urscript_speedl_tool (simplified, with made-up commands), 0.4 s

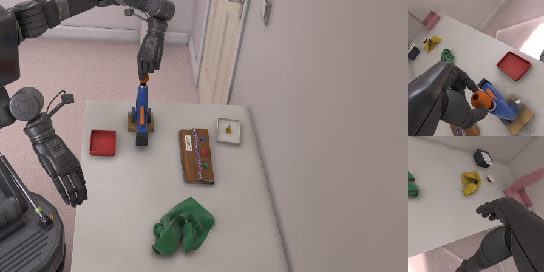R -204 1014 917, 0 100 0, 78 0 -63, 96, tips 15 -12 123, 21 106 124, 4 106 125, -13 107 122, -28 104 102. L -59 1094 1510, 0 100 0, 20 0 98, 14, tips 15 -27 124, 15 -67 125, 6 -45 63, -10 -43 56, -22 -42 51. Base. Camera 1316, 9 66 74, 99 -13 0

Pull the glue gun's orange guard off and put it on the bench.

right: speedl(in_tool([0.000, 0.000, 0.000, 0.00, 0.00, 0.00]), a=5)
right: rq_move(0)
right: set_thumb([0.000, 0.000, 0.000])
right: set_index([0.000, 0.000, 0.000])
right: set_middle([0.000, 0.000, 0.000])
right: set_ring([0.000, 0.000, 0.000])
right: set_little([0.000, 0.000, 0.000])
left: speedl(in_tool([-0.108, 0.078, -0.052, 0.00, 0.00, 0.00]), a=5)
left: rq_move(255)
left: set_thumb([0.000, 0.000, 0.000])
left: set_index([0.000, 0.000, 0.000])
left: set_middle([0.000, 0.000, 0.000])
left: set_ring([0.000, 0.000, 0.000])
left: set_little([0.000, 0.000, 0.000])
set_base([0.000, 0.000, 0.000])
